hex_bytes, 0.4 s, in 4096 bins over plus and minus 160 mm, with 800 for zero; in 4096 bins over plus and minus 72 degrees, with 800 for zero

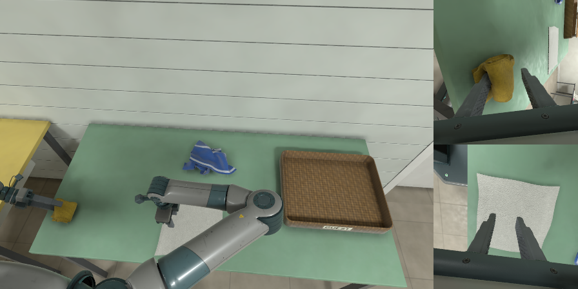R -196 1048 389, 0 100 -1, 11 1 99, 40. L -758 1178 501, 82 58 -4, 58 -82 -3, 62. Base. Camera 1228, -1 81 58, 100 2 0

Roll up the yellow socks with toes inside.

80B8017FE800800800AF77FC8EA7109F27EC7FE844800800800
